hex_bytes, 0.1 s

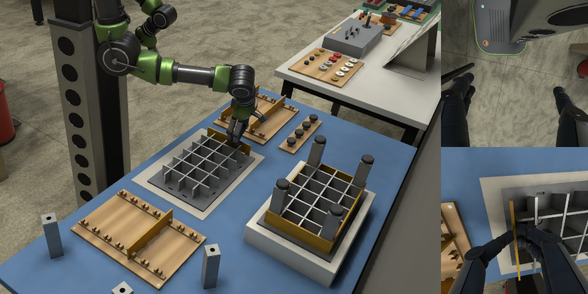R 124 768 1080, -11 99 -8, -53 -13 -84, 0, tips 0 -7 144, 12 7 146, -12 7 147. L -239 744 1514, -10 99 4, -90 -10 41, 126, tips 0 75 145, 12 -74 147, -12 -74 147. Base. Camera 822, 6 60 80, 100 -9 0

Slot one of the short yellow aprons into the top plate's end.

8027F781580E7FF7FDFFF800800800800800800800800800800800800800800800000800800800800800800800800800800800800
